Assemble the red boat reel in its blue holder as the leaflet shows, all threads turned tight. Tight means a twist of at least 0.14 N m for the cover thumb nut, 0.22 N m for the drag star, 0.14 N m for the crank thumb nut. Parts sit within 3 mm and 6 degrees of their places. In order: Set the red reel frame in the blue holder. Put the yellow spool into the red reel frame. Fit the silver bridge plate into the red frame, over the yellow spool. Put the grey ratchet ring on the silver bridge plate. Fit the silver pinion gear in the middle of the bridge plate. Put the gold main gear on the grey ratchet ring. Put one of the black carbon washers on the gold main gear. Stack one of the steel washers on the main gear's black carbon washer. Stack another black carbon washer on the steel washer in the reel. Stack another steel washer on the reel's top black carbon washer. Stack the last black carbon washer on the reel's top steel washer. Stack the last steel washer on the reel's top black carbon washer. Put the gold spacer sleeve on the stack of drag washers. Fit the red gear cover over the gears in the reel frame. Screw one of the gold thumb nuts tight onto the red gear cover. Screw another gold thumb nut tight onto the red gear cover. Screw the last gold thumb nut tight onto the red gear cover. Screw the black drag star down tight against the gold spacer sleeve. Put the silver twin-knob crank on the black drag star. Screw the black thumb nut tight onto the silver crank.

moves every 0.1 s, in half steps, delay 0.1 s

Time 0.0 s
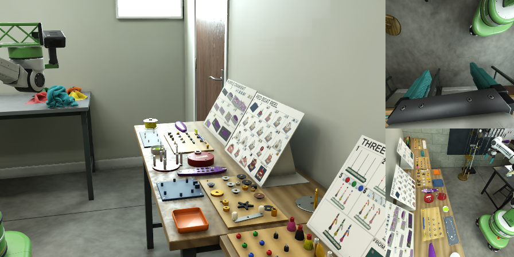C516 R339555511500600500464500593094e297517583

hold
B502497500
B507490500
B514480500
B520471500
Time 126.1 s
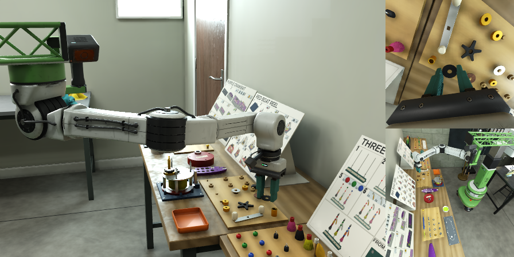C516 R555621512501600500421501562034e483553462

R400442544501520501500
R393450549501522501500e481458464
R390458549500524503500
R390462552500524503500
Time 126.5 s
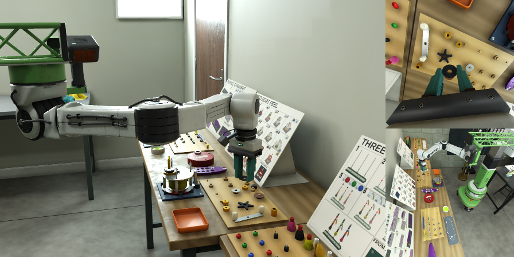C516 R537610519501600500430501571034e479547455

R388468552501524501500
R388468552501524501500e491470492
R385472552500526503500e496468502
R386476553500526503500e501468511
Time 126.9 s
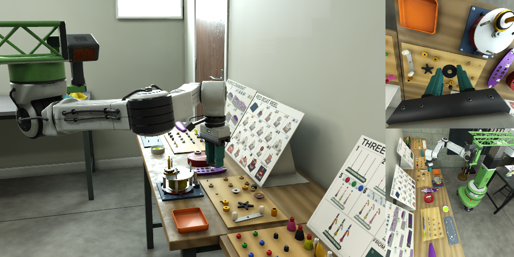C516 R512602531501600500445501583034e477539452

R386480553501524501500
R388484552501524501500
R400492547501522501500
R421502539501518501500
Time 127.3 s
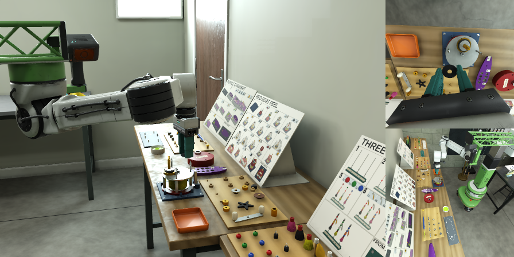C516 R489599541501600500460500592034e478534457

R449508526501512501500
R474510514
R490510505
hold
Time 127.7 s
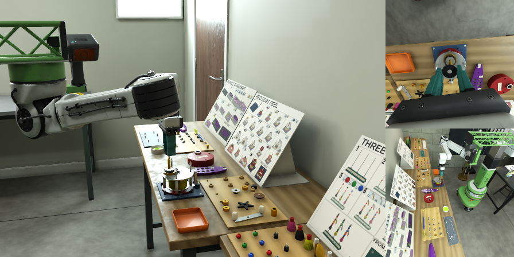C516 R479600546500600500467500594034e479535460

hold
hold
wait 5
R500502500
R499504499
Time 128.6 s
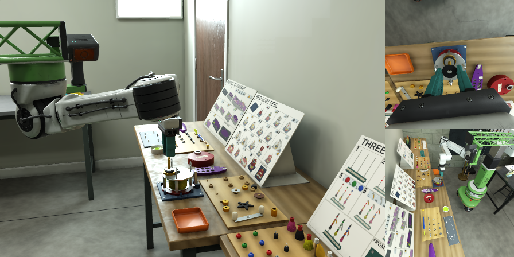C516 R479601546500600501467500594034e480535460

R499508499
R500510500
R500512500e500496506
R499510501e502500504
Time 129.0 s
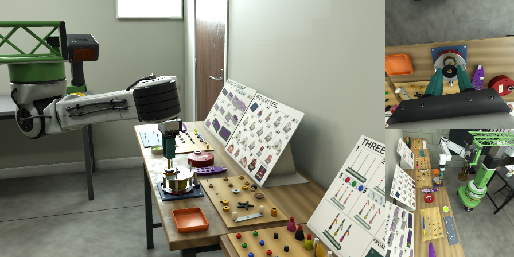C516 R479603546500600500467500594034e480536460

R500510500e501504501
R500510500e501508501
R499510499
R499510499
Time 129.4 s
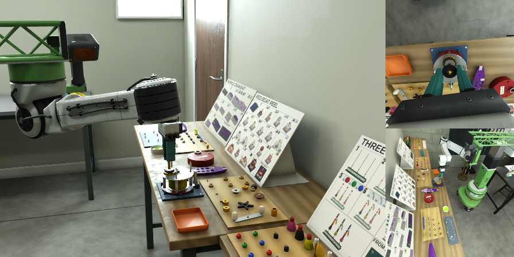C516 R479605546500600501467500594034e480537460

R500512500
R500512500
R500510500
R500510500
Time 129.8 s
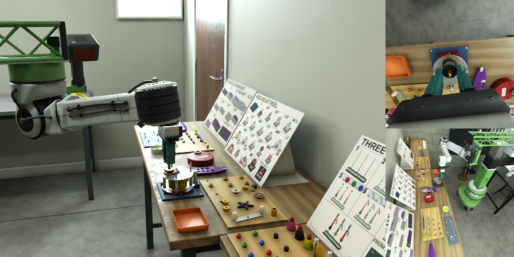C516 R479608546500600501467500594034e480538460

R500510500
R500510500
R500510500
R499512501
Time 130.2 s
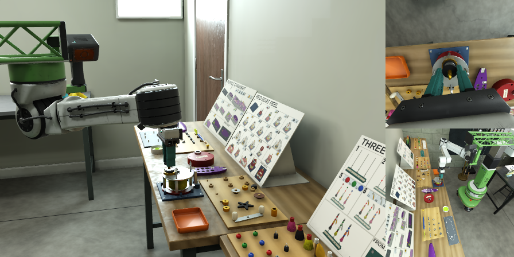C516 R479610546500600501467500594034e481540460

R499512501
R500510500
R500510500
R499510499
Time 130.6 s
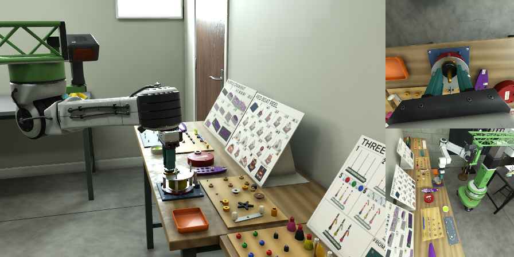C516 R479612546500600501467500594034e481542460

R499510499
R500508500
R500504500
hold
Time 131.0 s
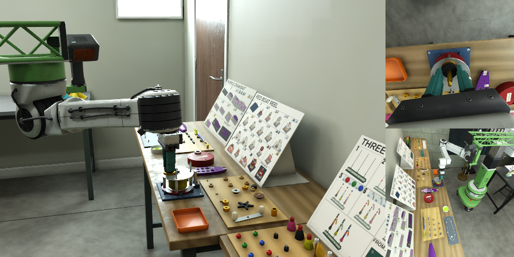C516 R479614546500600501467500594034e481543460

hold
R500500500500500500510
R500500500500500500509
hold
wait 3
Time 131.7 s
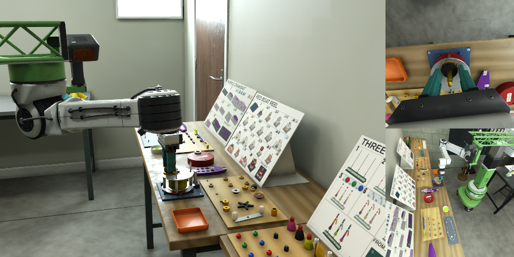C516 R479614546500600501467500594043e481543460

R500498500
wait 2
R500498500
R500484500
R500460500
R500436500e492454500
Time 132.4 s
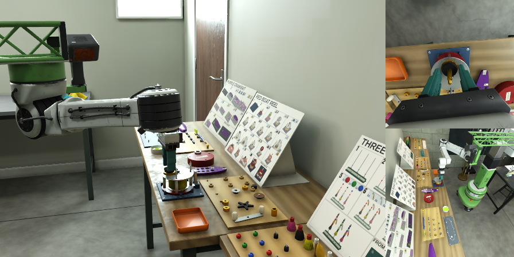C516 R479612546500600501467499594043e481542460

R503420500
R520428496499502501500
R548454492
R576486488
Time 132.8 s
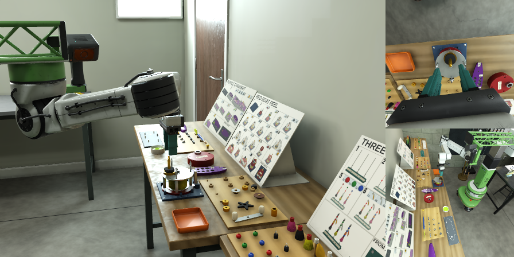C516 R484597545500600500468500595043e479533459

R598514484500502500500
R611534482500504500500e507528501
R613544484499504499500e510528509
R610552484
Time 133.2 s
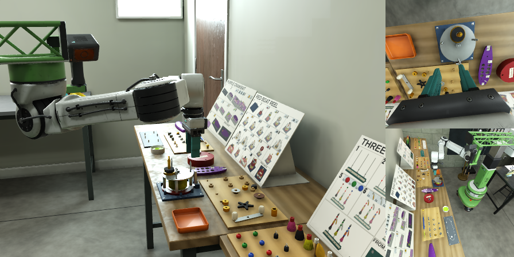C516 R505602542499600500470500595043e480538460

R607558484500502497500
R603562483
R597566486500504497500e517542532
R583562489
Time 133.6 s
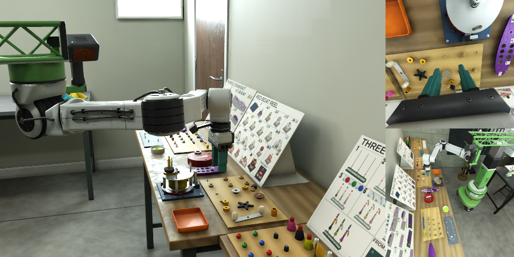C516 R527615539499600500471500596043e483547465

R562552492
R538538494
R518526498
R506514500
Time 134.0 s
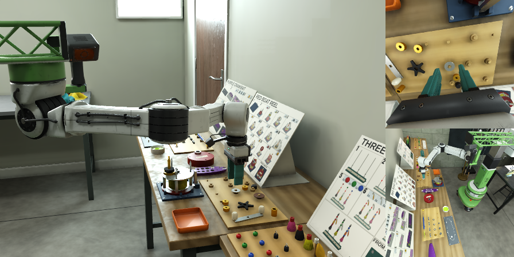C516 R536623537500600500472500596043e485552468

hold
hold
hold
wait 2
R500516500
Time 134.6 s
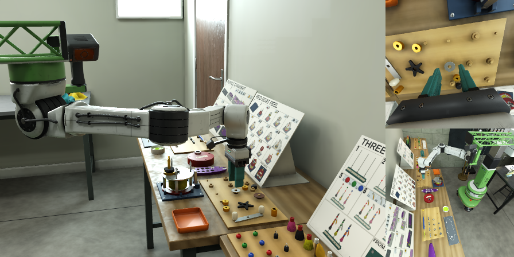C516 R536624537501600500472500596043e485553469

R500534500
R500536500
R500526500
R500514500
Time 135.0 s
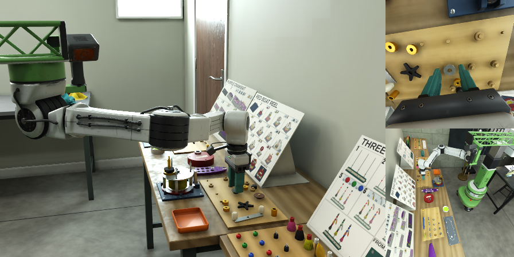C516 R536630537500600500472500596043e485558469

Re500496500
hold
hold
hold
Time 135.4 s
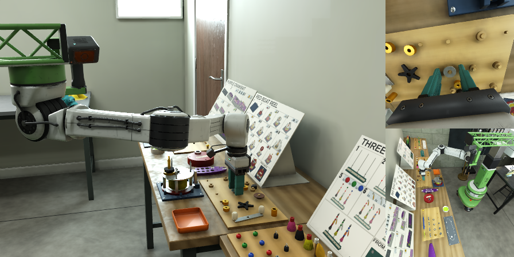C516 R536631537501600500472500596043e485557469

hold
R500500500500500500460
R500500500500500500460
R500500500500500500460
hold
R500498500500500500460
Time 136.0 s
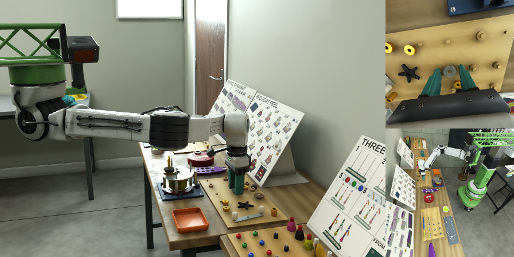C516 R536631537501600500472500596040e485557469

hold
hold
hold
R500496500
R497476500
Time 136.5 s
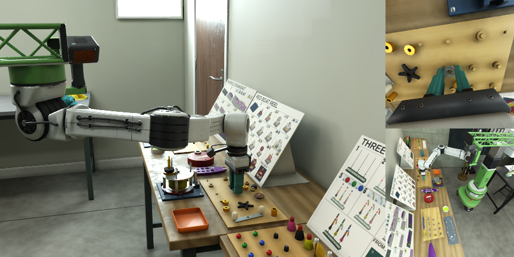C516 R536631537501600500472500596028e485557469

R492452500
R469430504500502500500
R444420508e491448478
R420422513e484442470
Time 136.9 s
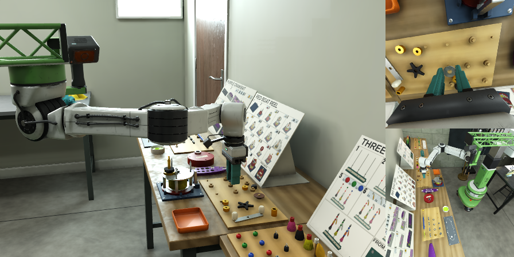C516 R530618538501600500473500596028e484550466

R406432514500502503500e485450472
R397444514500504503500e485460475
R393450516e485462478
R390456516e487462485
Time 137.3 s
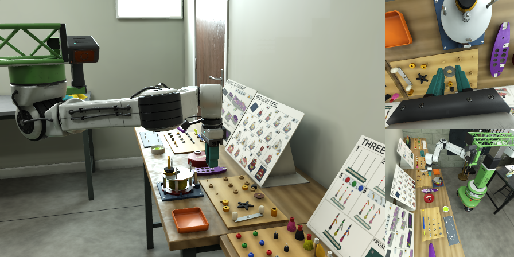C516 R510606541501600500475500597028e481540461

R389460515500502503500e487462488
R390468516500504503500
R395476517
R414490514499502501500
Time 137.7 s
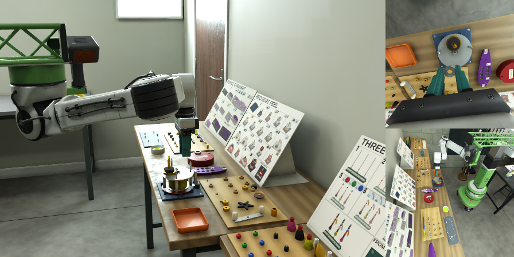C516 R488599545500600500476500597028e479533459

R438502508
R466510504501502501500
R486510503
R496506502
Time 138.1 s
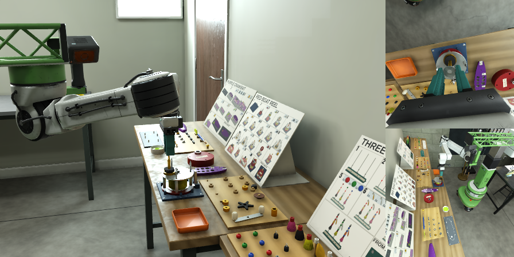C516 R479600546500600500477500597028e479534460

R499502501
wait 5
R500500500
R500502500
R500504500
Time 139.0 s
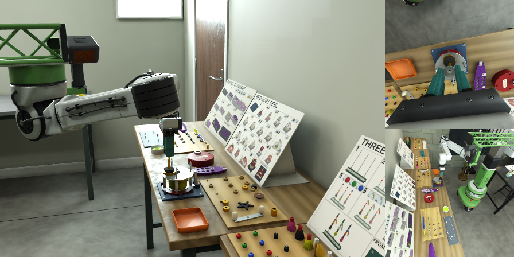C516 R479601546500600500477500597028e479534460

R500508500
R499510499
R499510499
R500510500
